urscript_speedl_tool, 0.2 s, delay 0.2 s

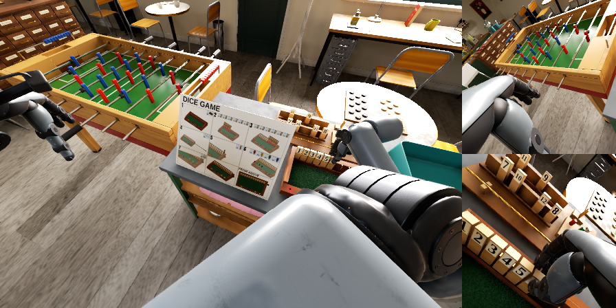R 415 551 377, -10 96 -26, 31 28 91, 9, tips 17 34 123, 25 59 124, 6 58 124, -14 43 56. L -363 270 244, 0 100 0, 56 0 -83, 96, tips 17 13 122, 29 -106 123, 6 -107 125, -18 -107 121. Base. Head -34 54. Camera 624, 0 81 59, 100 0 0

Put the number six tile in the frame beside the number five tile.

speedl(in_tool([0.000, -0.001, -0.002, 0.00, 0.00, 0.00]), a=5) # right
rq_move(225) # right
set_thumb([0.000, -0.028, 0.008]) # right
set_index([0.000, 0.021, 0.003]) # right
set_middle([0.000, 0.022, 0.004]) # right
set_ring([0.000, 0.000, 0.000]) # right
speedl(in_tool([0.000, 0.000, 0.000, 0.00, 0.00, 0.00]), a=5) # left
rq_move(0) # left
set_thumb([0.000, 0.000, 0.000]) # left
set_index([0.000, 0.000, 0.000]) # left
set_middle([0.000, 0.000, 0.000]) # left
set_ring([0.000, 0.000, 0.000]) # left
set_base([0.000, 0.000, 0.00])
set_head([0.00, 0.00])
